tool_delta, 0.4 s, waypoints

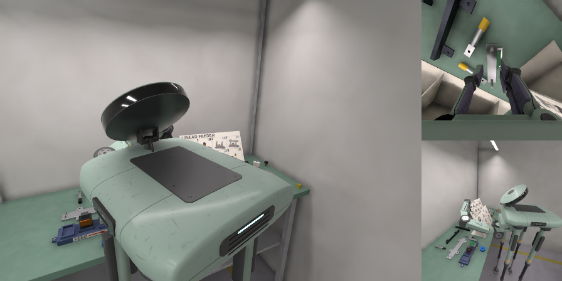R -244 608 1219, 0 100 -1, 49 0 87, 34. Base. Camera 1580, 1 33 94, 100 -3 0

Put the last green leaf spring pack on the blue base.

R499500529500500499499
